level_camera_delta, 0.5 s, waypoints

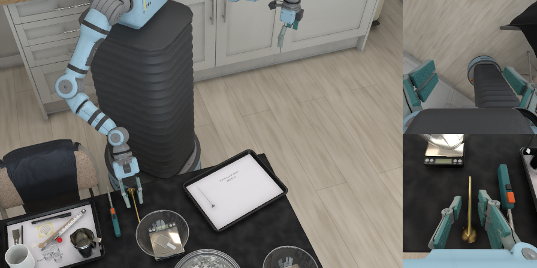R -240 1454 935, 22 72 -66, -95 0 -31, 33. L 329 1203 1526, 0 100 0, -46 0 -89, 120. Camera 1490, 0 76 65, 100 0 0

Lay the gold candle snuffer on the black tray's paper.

R500505500500500501467 L500500500
